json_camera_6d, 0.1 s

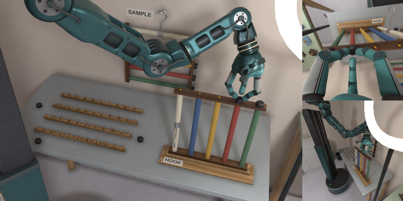R 288 -21 1089, -3 76 65, -62 -52 59, 18, tips 0 -18 152, 15 9 152, -14 8 152. Base. Camera 1759, 2 -76 -64
{"arm": {"position": [0.288, -0.021, 1.089], "rotation": [-0.787, 0.383, -0.484, -0.616, -0.522, 0.590], "gripper": 0.018, "thumb": [0.000, -0.018, 0.152], "index": [0.015, 0.009, 0.152], "middle": [-0.014, 0.008, 0.152]}, "base": [0.000, 0.000, 0.000]}

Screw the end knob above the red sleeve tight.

{"arm": {"position": [0.287, -0.020, 1.089], "rotation": [-0.355, 0.594, -0.722, -0.934, -0.250, 0.254], "gripper": 0.025, "thumb": [0.000, -0.021, 0.152], "index": [0.018, 0.010, 0.152], "middle": [-0.018, 0.011, 0.152]}, "base": [0.000, 0.000, 0.000]}
